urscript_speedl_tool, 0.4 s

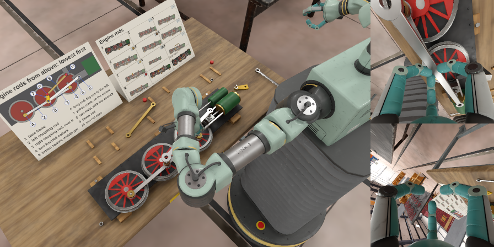R 543 859 1130, -69 58 44, -43 16 -89, 34, tips 0 -25 133, 22 13 133, -21 12 133. L 5 961 552, 2 100 1, -77 1 64, 10, tips 0 19 132, 4 -6 132, -8 -8 129. Base. Camera 1071, 0 84 54, 100 0 0

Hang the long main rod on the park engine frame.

speedl(in_tool([0.000, 0.000, 0.000, 0.00, 0.00, 0.00]), a=5) # right
rq_move(194) # right
set_thumb([0.000, 0.000, 0.000]) # right
set_index([0.000, 0.000, 0.000]) # right
set_middle([0.000, 0.000, 0.000]) # right
speedl(in_tool([0.001, 0.000, 0.023, 0.00, 0.00, 0.00]), a=5) # left
rq_move(255) # left
set_thumb([0.000, 0.000, 0.000]) # left
set_index([0.000, 0.000, 0.000]) # left
set_middle([0.000, 0.000, 0.000]) # left
set_base([0.000, 0.000, 0.000])
